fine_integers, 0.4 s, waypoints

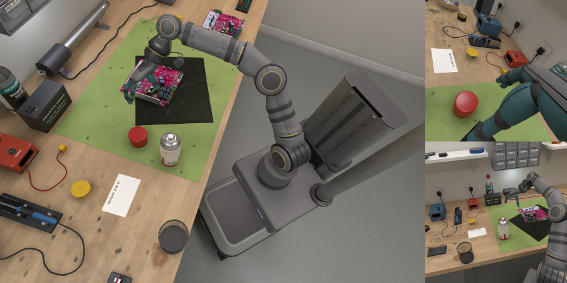R 421 -342 179, 1 30 -96, 100 -3 0, 81, tips 13 -10 103, 18 89 104, 3 90 105. Camera 559 155 822, -35 -37 -86, -87 46 15
42072,-34225,17890,-20904,-20322,-3164,8060,1260,-1034,10330,1783,8899,10428,339,8962,10528

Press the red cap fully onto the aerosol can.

47276,-32945,9006,-20725,-19928,-3660,8060,1258,-1031,10331,1785,8895,10429,337,8960,10529
